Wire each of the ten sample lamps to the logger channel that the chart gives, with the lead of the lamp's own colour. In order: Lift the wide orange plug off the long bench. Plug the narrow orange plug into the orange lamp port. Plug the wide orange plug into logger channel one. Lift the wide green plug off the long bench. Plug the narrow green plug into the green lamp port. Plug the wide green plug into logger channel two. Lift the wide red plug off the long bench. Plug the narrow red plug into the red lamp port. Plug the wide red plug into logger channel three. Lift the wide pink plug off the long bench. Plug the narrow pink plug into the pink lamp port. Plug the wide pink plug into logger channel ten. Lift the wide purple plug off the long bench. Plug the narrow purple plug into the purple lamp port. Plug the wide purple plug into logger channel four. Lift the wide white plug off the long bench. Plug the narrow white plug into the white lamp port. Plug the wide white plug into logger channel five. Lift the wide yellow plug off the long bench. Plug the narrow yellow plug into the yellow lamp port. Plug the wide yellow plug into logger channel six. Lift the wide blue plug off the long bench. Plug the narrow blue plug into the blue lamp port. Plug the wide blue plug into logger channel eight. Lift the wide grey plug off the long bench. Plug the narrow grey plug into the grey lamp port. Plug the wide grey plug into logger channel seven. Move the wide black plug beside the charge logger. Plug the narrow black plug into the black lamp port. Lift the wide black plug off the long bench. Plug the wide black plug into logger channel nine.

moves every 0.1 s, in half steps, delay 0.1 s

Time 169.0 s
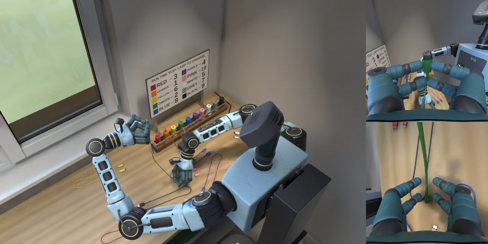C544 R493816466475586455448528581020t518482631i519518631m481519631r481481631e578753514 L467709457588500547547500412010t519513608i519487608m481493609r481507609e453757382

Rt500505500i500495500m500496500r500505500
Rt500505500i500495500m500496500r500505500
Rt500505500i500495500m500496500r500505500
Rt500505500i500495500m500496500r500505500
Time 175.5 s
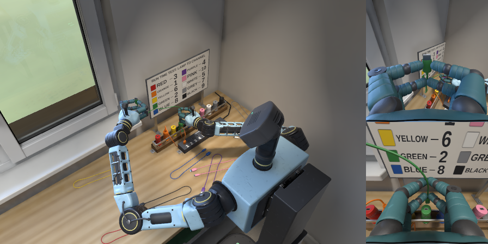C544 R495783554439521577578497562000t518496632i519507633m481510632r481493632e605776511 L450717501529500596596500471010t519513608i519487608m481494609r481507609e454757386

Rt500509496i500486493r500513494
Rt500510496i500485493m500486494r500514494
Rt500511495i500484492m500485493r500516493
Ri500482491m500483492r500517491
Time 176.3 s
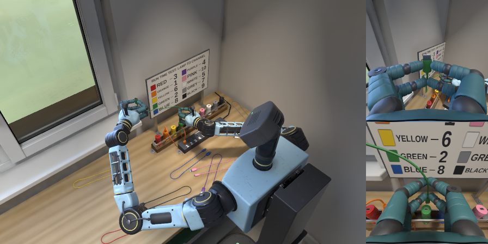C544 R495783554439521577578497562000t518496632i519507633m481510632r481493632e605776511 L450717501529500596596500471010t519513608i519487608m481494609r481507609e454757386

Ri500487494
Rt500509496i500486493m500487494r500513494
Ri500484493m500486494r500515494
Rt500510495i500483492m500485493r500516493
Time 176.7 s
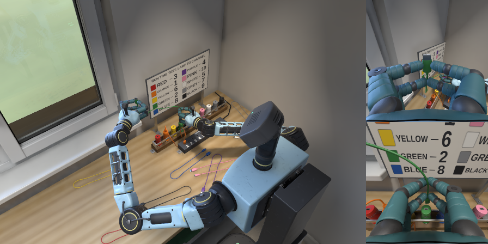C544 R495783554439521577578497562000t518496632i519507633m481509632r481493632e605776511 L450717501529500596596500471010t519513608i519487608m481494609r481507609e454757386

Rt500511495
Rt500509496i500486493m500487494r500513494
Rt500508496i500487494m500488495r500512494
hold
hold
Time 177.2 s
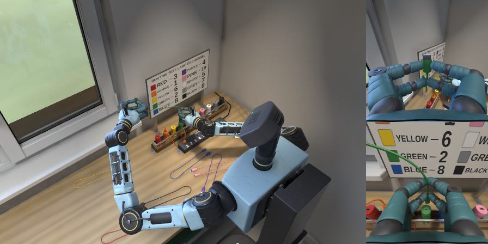C544 R495783554439521577578497562000t518496632i519507633m481510632r481493632e605776511 L450717501529500596596500471010t519513608i519487608m481494609r481507609e454757386

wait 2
Rt500509496i500485493m500486494r500514494
Rt500510495i500484492m500485493r500515493
Rt500511495i500482491m500484492r500516492
Ri500483492m500484493
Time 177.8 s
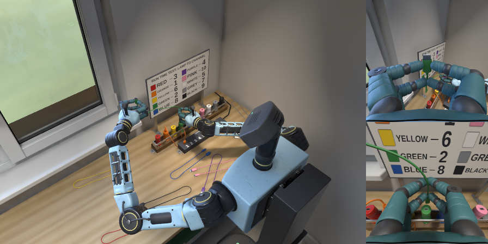C544 R495783554439521577578497562000t518496632i519507633m481509632r481493632e605776511 L450717501529500596596500471010t519513608i519487608m481494609r481507609e454757386

Rt500510495i500484492m500485493r500515492
Rt500508497i500487494m500489495r500512495
Rm500488495
hold
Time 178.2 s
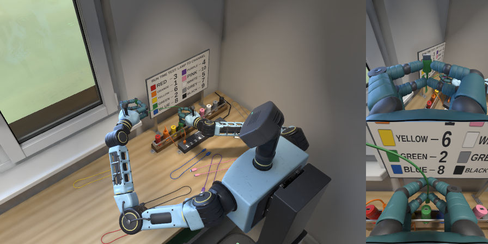C544 R495783554439521577578497562000t518496632i519507633m481510632r481493632e605776511 L450717501529500596596500471010t519513608i519487608m481494609r481507609e454757386

Rt500509496i500486494m500487495r500513494
Rt500510495i500484492m500485493r500514493
Rt500511495i500483492m500484493r500516493
Rt500511494i500482491m500483492r500517491
Rt500512494i500480490m500482491r500518491
Rt500511495i500482491m500483492r500516492
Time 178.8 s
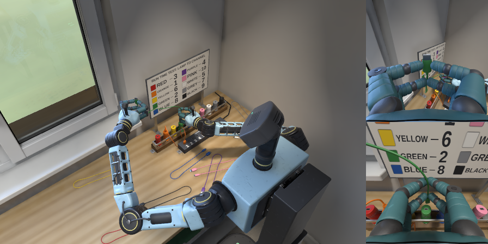C544 R495783554439521577578497562000t518496632i519507633m481510632r481494632e605776511 L450717501529500596596500471010t519513608i519487608m481494609r481507609e454757386

Rt500507497i500487494m500488495r500511495
hold
hold
Rt500508496
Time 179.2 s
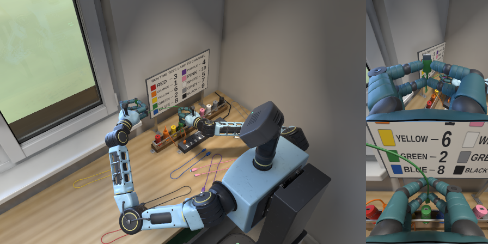C544 R495783554439521577578497562000t518496632i519507633m481510632r481494632e605776511 L450717501529500596596500471010t519513608i519487608m481494609r481507609e454757386

Rt500509496i500485493m500486494r500513494
Rt500510495i500484492m500485493r500514493
Ri500483492m500484493r500516492
R500500500496504500500t500511495i500481491m500483492r500517492
R497500499490510498500t500512494i500480490m500481491r500518491e475514485
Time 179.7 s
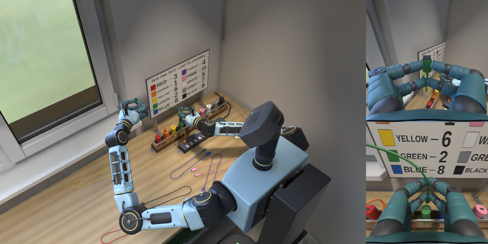C544 R495783554439521577578497562000t518496632i519507633m481510632r481494632e605776511 L450717501529500596596500471010t519513608i519487608m481494609r481507609e454757386

R496500500484518494500t500513493i500479489m500480490r500519490e459522475
R496502500481522493500t500509496i500486493m500487494r500513494e449528467
R497500499481520493500t500507497i500487494m500488495r500511495
R499502498
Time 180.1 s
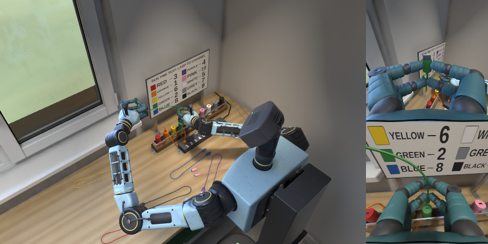C544 R494783555447529580583500556000t518497632i519507633m481510632r481494632e601778508 L450717501528500596596500472010t519513608i519487608m481494609r481507609e454757386

Rt500508496i500486493m500487494r500512494
Rt500509496i500485493m500486494r500514494
R503498501500502500500t500510495i500483492m500484493r500515493
Rt500511495i500482491m500483492r500516492
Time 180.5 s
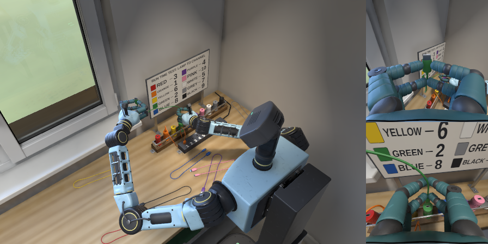C544 R494784555450533580585501552000t518496632i519507633m481510632r481494632e597780506 L450717501529500596596500471010t519513608i519487608m481494609r481507609e454757386

Rt500512494i500481490m500482491r500517491
Ri500480489m500481490r500519490
R504498498t500510495i500483492m500484493r500515492
R504500498t500507497i500487494m500488495r500511495
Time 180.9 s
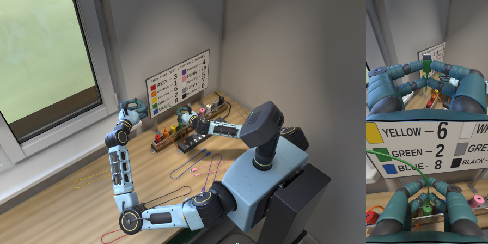C544 R494784555451533581586501552000t518497632i519507633m481510632r481494632e597780506 L450717501529500596596500471010t519513608i519487608m481494609r481507609e454757386

R504502498500502500500
R505508497498504501500
R505514496t500509496i500485493m500486494r500513494e491514486
R505518496496506500500t500510495i500484492m500485493r500514493e491518480
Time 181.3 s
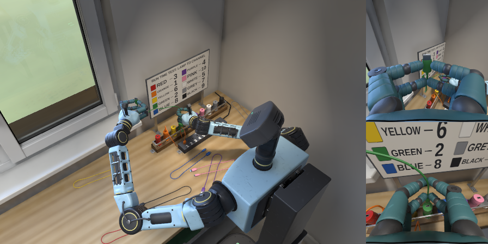C544 R494784555452533581586501551000t518496632i519507633m481510632r481494632e596780506 L450717501529500596596500471010t519513608i519487608m481494609r481507609e454757386

R503518496i500483491m500484492r500516492e489520476
R502514499t500511494i500482491m500483492r500517491e491516480
R503510501t500512494i500480490m500481491r500518491e493512486
R501508502t500513493i500479489m500480490r500519490
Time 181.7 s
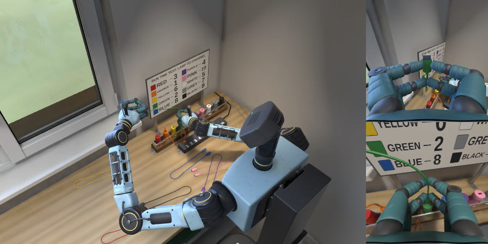C544 R495787555454534582587502549000t518497632i519507633m481510632r481494632e595783503 L450717501529500596596500471010t519513608i519487608m481494609r481507609e454757386

R502506504t500510495i500483491m500484492r500515492
R502506504t500507497i500487494m500488495r500511495
R502506504
R501506502
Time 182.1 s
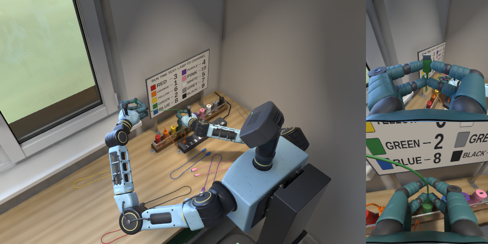C544 R494788555454534582587502549000t518496632i519507633m481510632r481494632e595784502 L450717501529500596596500471010t519513608i519487608m481494609r481507609e454757386

R501510502
R501512502
R500514500
R502518499
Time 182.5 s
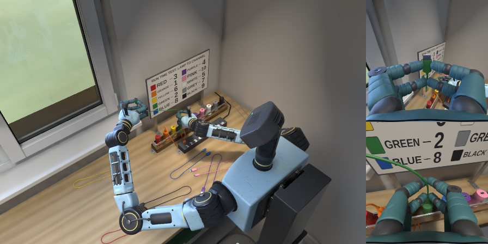C544 R494789555454534582587502549000t518496632i519507633m481510632r481494632e595784501 L450717501529500596596500471010t519513608i519487608m481494609r481507609e454757386

R502520499
R503524501e498510487
R501516502e495512485
R502512499t500508496i500486494r500509496e494514483
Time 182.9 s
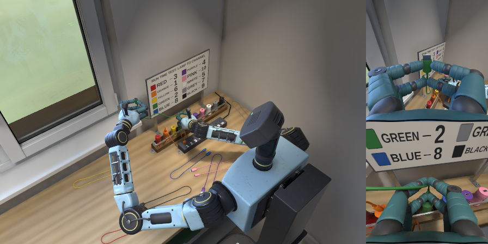C544 R494792556454535582587502549000t518496632i519507633m481507631r481497631e595785501 L450717501529500596596500471010t519513608i519487608m481494609r481507609e454758386

Ri500487494r500508496e496510486
Rm500491496
R503494501
R504486498
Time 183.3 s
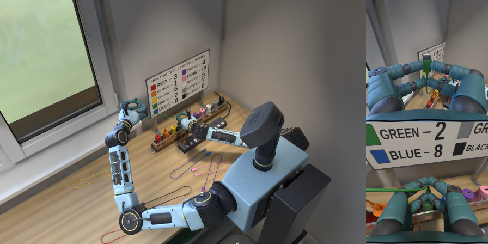C544 R494793555454535582587502549000t518496632i519507633m481507631r481496631e594786498 L450717501529500596596500471010t519513608i519487608m481494609r481507609e454757386

R504484498
R504484498r500509496
R504490498t500507497i500488495m500491496r500508496
hold
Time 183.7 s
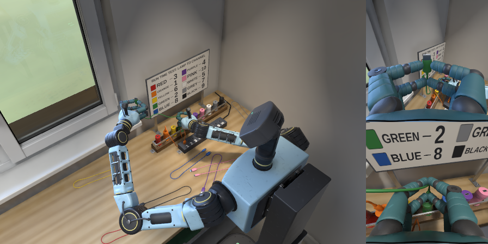C544 R494791555454534582587502549000t518496632i519507633m481507631r481496631e594786498 L450717501529500596596500471010t519513608i519487608m481494609r481507609e454757386

hold
Rt500508496i500486493m500490495r500510495
Rt500509496i500484493m500488495r500512495
Rt500510495i500483492m500487494r500513494
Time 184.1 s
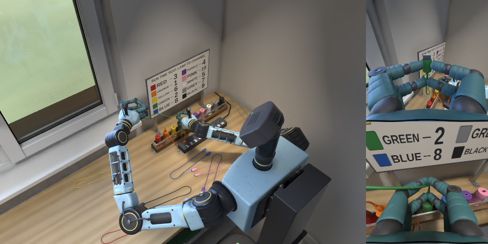C544 R494791555454534582587502549000t518496632i519507633m481507631r481496631e594786498 L450717501529500596596500471010t519513608i519487608m481494609r481507609e454757386

Rt500511495i500481491m500485493r500515493
Rt500512494i500480490m500484492r500516492
Rt500513494i500479489m500483491r500517491
hold
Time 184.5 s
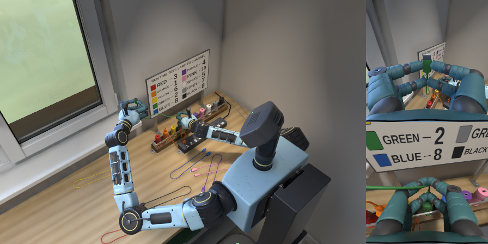C544 R494791555454534582587502549000t518496632i519507633m481507631r481496631e594786498 L450717501529500596596500471010t519513608i519487608m481494609r481507609e454757386

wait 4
Rt500511495i500482491m500485493r500514493
Rt500508495i500485492m500488494r500511494
Rt500499498i500495496m500497497r500501497
Rt500489499i500506498m500507499r500490499
Rt500487500i500510499m500510500r500487500
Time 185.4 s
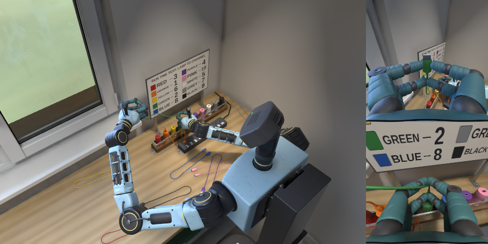C544 R494791555454534582587502549000t518496631i519507632m481507631r481496631e594786498 L450717501529500596596500471010t519513608i519487608m481494609r481507609e454757386

hold
hold
hold
hold
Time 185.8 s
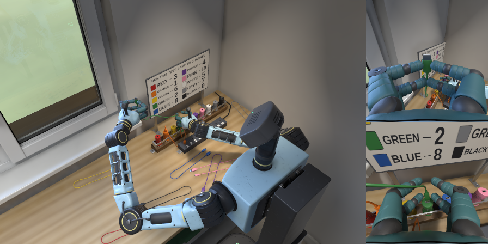C544 R494791555454534582587502549016t518483631i519516631m481516631r481484631e594786498 L450717501529500596596500471010t519513608i519487608m481494609r481507609e454757386

hold
hold
hold
hold
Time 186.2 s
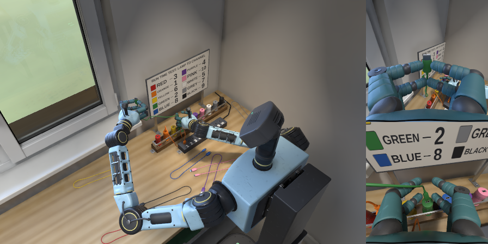C544 R494791555454534582587502549018t518483631i519517631m481517631r481483631e594786498 L450717501529500596596500471010t519513608i519487608m481494609r481507609e454757386

hold
hold
R500496500498496496500
R499496503497488493500
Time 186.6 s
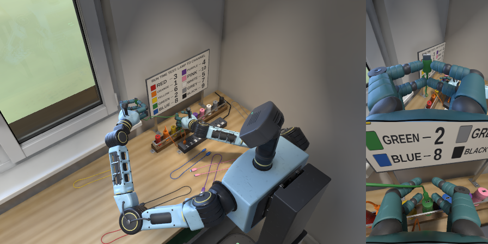C544 R494791555454534582587502549018t518483631i519517631m481517631r481483631e594786498 L450717501529500596596500471010t519513608i519487608m481493609r481507609e454757386

R494494507492476484500
R492492511489466476500
R488490512486458471500
R485488511486456471500
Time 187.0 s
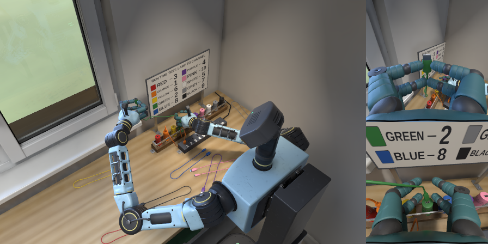C544 R493791556449540576582497557018t518483631i519517631m481517631r481483631e595784501 L450717501529500596596500471010t519513608i519487608m481493609r481507609e454757386

R487490510488462475500e502454541
R491492509491470482500
R495494504495482489500
hold
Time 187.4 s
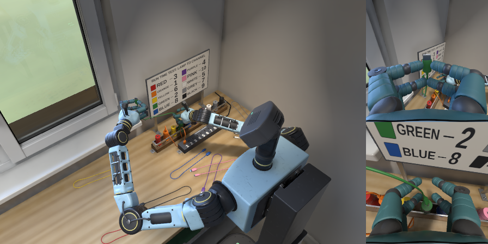C544 R490790557441553561568491573018t518483631i519517631m481517631r481483631e596778507 L450717501528500596596500472010t519513608i519487608m481493609r481507609e454757386

hold
hold
hold
hold
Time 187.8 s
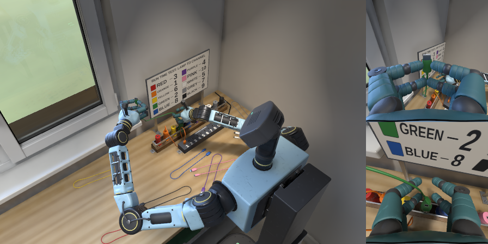C544 R490790558440555558565490576018t518483631i519517631m481517631r481483631e596776509 L450717501529500596596500471010t519513608i519487608m481493609r481507609e454757386

hold
hold
hold
hold
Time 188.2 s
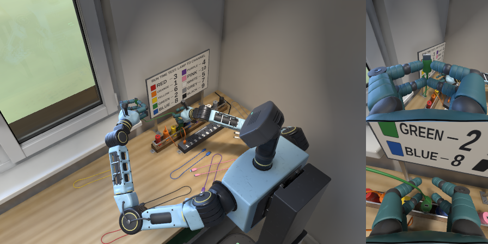C544 R490790558440555558565490576018t518483631i519517631m481517631r481483631e596776509 L450717501529500596596500471010t519513608i519487608m481493609r481507609e454757386

hold
hold
hold
hold
